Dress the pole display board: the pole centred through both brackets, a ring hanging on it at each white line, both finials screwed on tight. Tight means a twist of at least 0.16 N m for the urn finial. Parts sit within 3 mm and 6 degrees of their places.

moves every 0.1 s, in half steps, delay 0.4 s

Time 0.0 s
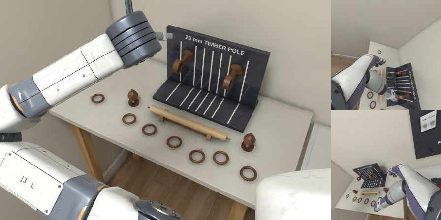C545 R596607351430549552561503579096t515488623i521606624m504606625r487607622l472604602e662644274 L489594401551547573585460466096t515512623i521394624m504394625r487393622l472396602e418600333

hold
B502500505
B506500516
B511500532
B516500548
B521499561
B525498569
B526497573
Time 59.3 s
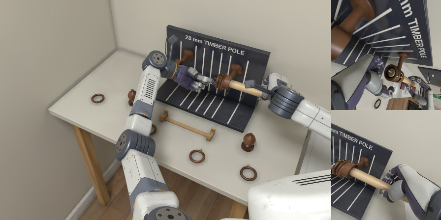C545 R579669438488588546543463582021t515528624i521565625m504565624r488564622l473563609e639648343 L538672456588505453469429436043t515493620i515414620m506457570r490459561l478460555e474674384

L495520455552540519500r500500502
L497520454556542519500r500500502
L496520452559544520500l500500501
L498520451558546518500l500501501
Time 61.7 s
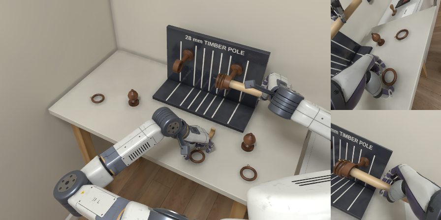C545 R579669438488588546543463582021t515528624i521565625m504565624r488563621l473563609e639648343 L524711406501600500406501465043t515493620i515413620m506457574r490459565l478461560e437683353

L500510500t501496496i500501498
L500510500t501493499i501506499m500500499r500500499l501500499
Lt500498497i500501498m500499500r500500501l501500500
Lt500497501i501504499r500501500l500500499
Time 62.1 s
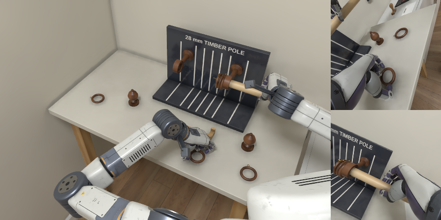C545 R579669438488588546543463582021t515528624i521565625m504565624r488563621l473563609e639648343 L524714406501600500406501465034t515488611i515420611m506457574r490459565l478461560e437684353

L499500498m500500498r500500499l500499499
L499490498t500496500i501505498m500500497r500500497l500499498
L499478498m500500497l500499498
L500466500m500500498r500499498l500500498
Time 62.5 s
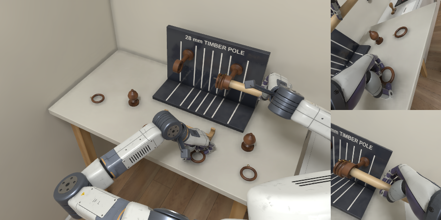C545 R579669438488588546543463582021t515528624i521565625m504565624r488563621l473563609e639648343 L525715406501600500406501465032t516485609i516421608m506456574r490460566l479461559e437684353

L501458502t500495499i500504499m500500498r500499498
L500456500t500494498i500505499m500500498r500499498l501500498
Rt502531488m500493498l500498499 L500472500t501493498m500500497r500500497l501499498
L498488501i501506498m500500497l501499498
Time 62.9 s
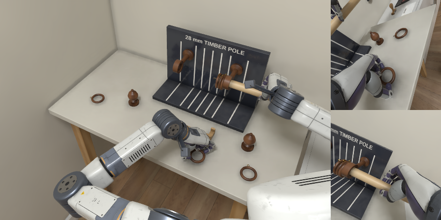C545 R579669438488588546543463582021t515528624i521565625m504565624r488563621l473563609e639648343 L524713406501600500406500465031t515485610i516422608m506456571r490460563l478460557e437684353

Lm500500497r500499497l500499498
L500500500i501506499m500500497l500500498
Lt500494499i501505499r500499497l500500498
L500496500495498498500t499496499i500504500m500499498l500499498
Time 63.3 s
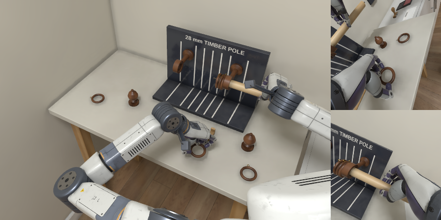C545 R579669438488588546543463582022t515528624i521565625m504565625r488563621l473563609e639648343 L524706406501600500406501465031t516485609i516422608m506456568r490459560l479460555e437681355

Rt502530488i499486495l500499500 L499486503488492495500i500504499l500499499
L498472505478482489500t500495499i500505499
L498458508466470484500
L496448514454462480500t501494499
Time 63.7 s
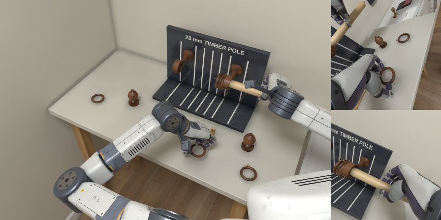C545 R579669438488588546543463582022t515528624i521565625m504565625r488563621l473563609e639648343 L524705406501600499406500465031t516485609i516422608m506456564r490458557l478459552e437681355

L496446521449458478500r500499499
L496448530445458475500m500500499
L498454538445456475500
L498460547445456475500
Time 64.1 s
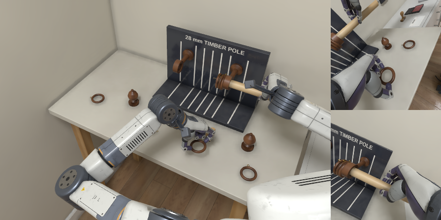C545 R579669438488588546543463582022t515528624i521565625m504565625r488563621l473563609e639648343 L524698407512597479414500449031t516485609i516422608m506455563r490458556l478458551e438681357

L498466554443456476500
L499470560445456475500
L499474560445456475500
L502474561445454475500
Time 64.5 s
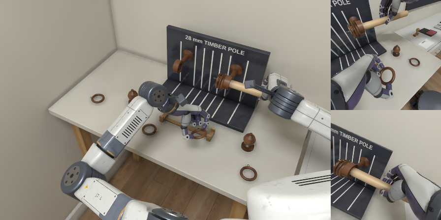C545 R579669438488588546543463582022t515528624i521565625m504565625r488563621l473563609e639648343 L525688413538580452432489427031t516485609i516422608m506455563r490457556l478458551e442681361

L501474559446456477500
L501474559446456477500
L502476556446456477500
L507474562445454475500
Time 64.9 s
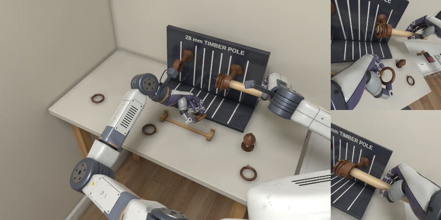C545 R579669438488588546543463582022t515528624i521565625m504565625r488563621l473563609e639648343 L526681424565550443453468418031t516485609i516422608m506455563r490457556l478458551e447682365

L512474571448456476500
L524478580457464480500
L535486588473476488500
L541494582488490495500
